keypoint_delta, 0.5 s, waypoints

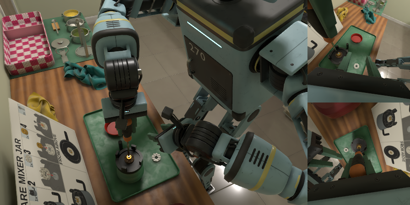R -67 563 413, 0 100 -1, -97 0 -26, 29. L 26 611 441, -50 65 57, 76 1 65, 44. Base. Camera 821, 2 73 68, 100 -2 0

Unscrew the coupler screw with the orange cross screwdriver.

R499499499464500473534501529 L500500500
